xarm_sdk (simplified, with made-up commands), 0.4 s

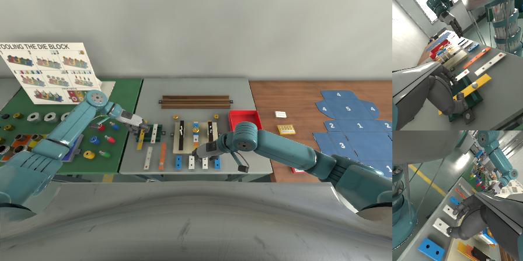R 268 -39 67, 0 0 -100, 5 100 0, 33, tips 15 23 124, 24 71 126, 7 71 126. L 405 269 39, -14 -7 -99, 0 100 -7, 13, tips 17 -27 107, 18 -67 108, 6 -43 74. Base. Head 0 62. Camera 111 0 610, 47 0 -88, 0 -100 0
right.set_servo_cartesian([267.5, -39.5, 67.4, -179.9, 0.1, 177.1])
right.set_gripper_position(290)
right.move_thumb(15.3, 23.0, 124.5)
right.move_index(23.7, 71.0, 125.6)
right.move_middle(6.7, 70.6, 125.6)
left.set_servo_cartesian([404.6, 268.7, 38.8, -176.1, -7.9, 179.3])
left.set_gripper_position(112)
left.move_thumb(17.0, -27.3, 106.5)
left.move_index(17.5, -66.8, 107.6)
left.move_middle(6.3, -43.2, 73.7)
base.move(0.0, 0.0, 0.0)
head.move(-0.1, 61.9)

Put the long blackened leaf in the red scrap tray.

right.set_servo_cartesian([267.6, -39.6, 72.8, -179.9, 0.0, 177.1])
right.set_gripper_position(301)
right.move_thumb(15.3, 22.7, 124.5)
right.move_index(23.7, 73.0, 125.7)
right.move_middle(6.8, 70.5, 125.6)
left.set_gripper_position(110)
left.move_thumb(16.9, -27.6, 106.5)
left.move_index(17.1, -67.3, 107.5)
left.move_middle(6.3, -43.2, 73.2)
base.move(-0.1, 0.0, 0.0)
